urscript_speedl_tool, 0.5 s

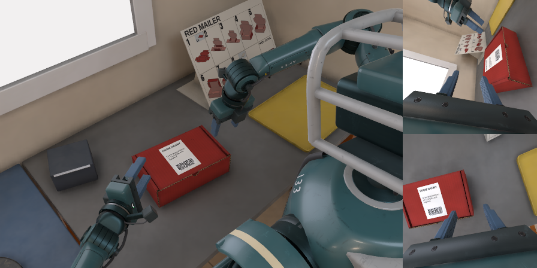R 60 676 732, -14 97 21, 84 0 55, 60. L -148 662 560, 29 7 95, 8 99 -9, 50. Base. Camera 836, -1 69 72, 100 1 0

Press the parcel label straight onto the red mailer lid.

speedl(in_tool([0.006, 0.088, -0.022, 0.00, 0.00, 0.00]), a=5) # right
rq_move(116) # right
speedl(in_tool([0.000, 0.000, 0.000, 0.00, 0.00, 0.00]), a=5) # left
rq_move(139) # left
set_base([0.000, 0.000, 0.000])
